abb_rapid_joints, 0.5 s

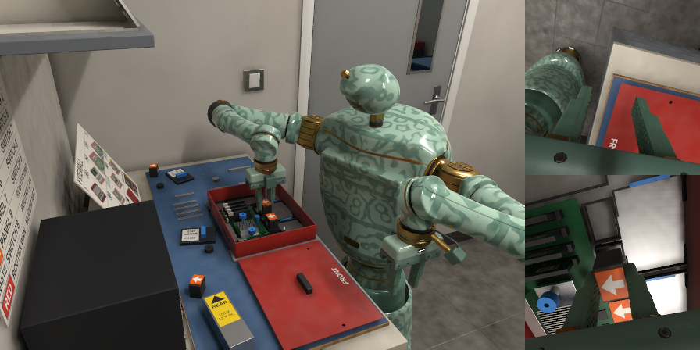R joints 117 52 -92 137 138 -110 50, 364 -188 71, 0 0 -100, -94 34 0, 27. L joints 108 66 -73 121 -128 137 76, 423 303 128, 0 0 -100, 94 -33 0, 44. Torso joints 224. Base. Camera 1053 568 703, -59 -66 -46, -75 67 1
T_ROB_R: MoveAbsJ [117.3,52.5,-91.7,137.4,138.1,-109.7,50.3], vmax, fine, tool0;
T_ROB_R: g_MoveTo 26.7;
T_ROB_L: MoveAbsJ [108.2,66.5,-72.5,121.2,-128.4,137.3,75.9], vmax, fine, tool0;
T_ROB_L: g_MoveTo 43.6;
Set_torso [223.9];
Set_base [0.0,0.0,0.0];

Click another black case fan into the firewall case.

T_ROB_R: MoveAbsJ [116.4,52.7,-92.1,137.8,136.7,-109.2,50.5], vmax, fine, tool0;
T_ROB_R: g_MoveTo 0.0;
Set_base [0.0,-0.1,0.0];
